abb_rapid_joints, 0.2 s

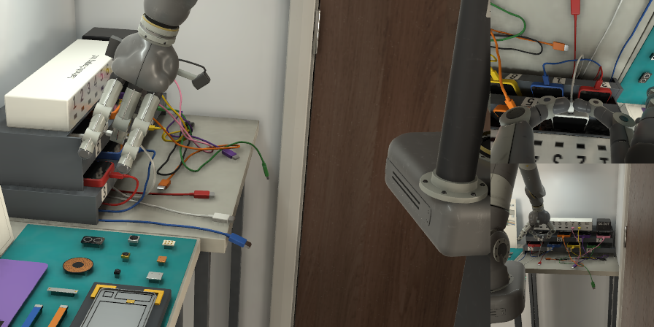R joints -60 25 15 103 -22 39 -95, 254 593 956, 10 31 -94, -97 24 -3, 4, tips 0 -16 159, 30 126 156, 0 11 161, -30 125 156. Torso joints 708. Base. Camera -944 607 1415, 90 -17 -39, -17 -99 4
MoveAbsJ [-59.8,25.5,15.1,103.2,-22.2,38.5,-94.5], vmax, fine, tool0;
g_MoveTo 4.0;
Set_thumb [0.0,-16.0,158.8];
Set_index [30.3,125.8,155.6];
Set_middle [0.0,11.2,160.5];
Set_ring [-30.3,125.5,155.9];
Set_torso [707.7];
Set_base [0.0,0.0,0.0];

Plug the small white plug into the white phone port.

MoveAbsJ [-60.4,21.9,13.5,111.7,-20.4,21.5,-86.3], vmax, fine, tool0;
g_MoveTo 0.0;
Set_thumb [0.0,-0.5,149.2];
Set_index [30.3,126.1,155.3];
Set_middle [0.0,-12.4,144.6];
Set_ring [-30.3,125.8,155.7];
